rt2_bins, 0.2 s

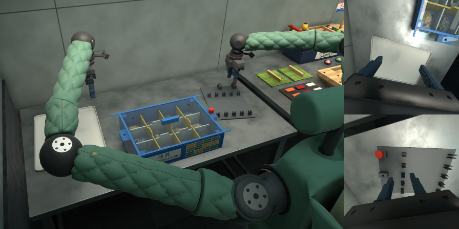R 803 -195 118, 0 0 -100, -100 0 0, 44. L 788 549 231, 0 0 -100, -100 3 0, 100. Base. Camera -316 689 929, 71 -34 -61, -41 -91 4

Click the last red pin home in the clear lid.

0 151 100 120 128 128 128 153 128 128 128 128 128 128 24 128 128 128
